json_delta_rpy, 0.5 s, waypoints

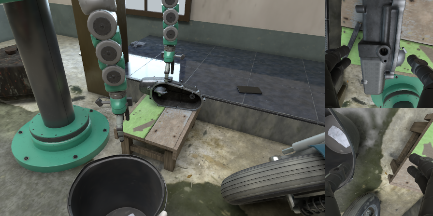R 513 -215 374, 3 6 -100, -32 95 4, 100, tips 0 -59 146, 12 58 147, -12 58 147. L 564 269 385, 0 0 -100, 7 -100 0, 98, tips 0 58 146, 12 -57 147, -12 -58 147. Camera 826 -808 903, -22 80 -55, 96 28 3

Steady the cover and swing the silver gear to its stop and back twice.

{"right": {"position": {"x": 0.1, "y": -0.1, "z": 0.0}, "grip": 0.80, "thumb": {"thumb_x": 0.0, "thumb_y": -0.8, "thumb_z": -0.2}, "index": {"index_x": 0.0, "index_y": 0.3, "index_z": -0.1}, "middle": {"middle_x": 0.0, "middle_y": 0.3, "middle_z": 0.0}}, "left": {"position": {"x": -0.1, "y": -0.4, "z": -24.2}, "grip": 0.69, "thumb": {"thumb_x": 0.0, "thumb_y": -5.3, "thumb_z": 0.0}, "index": {"index_x": 0.0, "index_y": 5.6, "index_z": -0.1}, "middle": {"middle_x": 0.0, "middle_y": 4.9, "middle_z": -0.1}}}
